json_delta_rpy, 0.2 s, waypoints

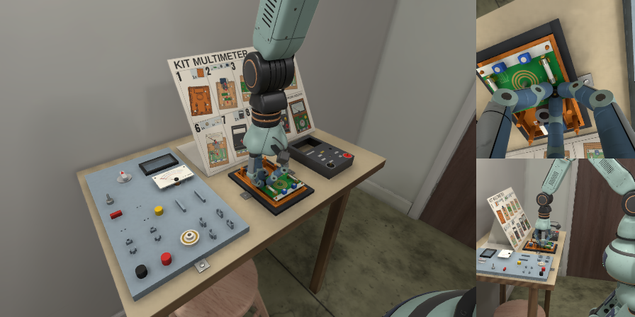R 419 -26 25, -2 0 -100, 68 73 -1, 8, tips 0 -13 146, 10 5 146, -10 6 146. Camera 33 255 399, 73 -40 -55, -49 -87 -1

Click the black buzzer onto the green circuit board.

{"arm": {"position": {"x": -0.1, "y": -0.2, "z": -0.5}, "rotation": {"roll": 0.3, "pitch": -0.4, "yaw": 0.0}, "grip": 0.13, "thumb": {"thumb_x": 0.0, "thumb_y": -4.9, "thumb_z": 0.6}, "index": {"index_x": 4.6, "index_y": 2.4, "index_z": 0.3}, "middle": {"middle_x": -4.9, "middle_y": 2.3, "middle_z": 0.4}}}
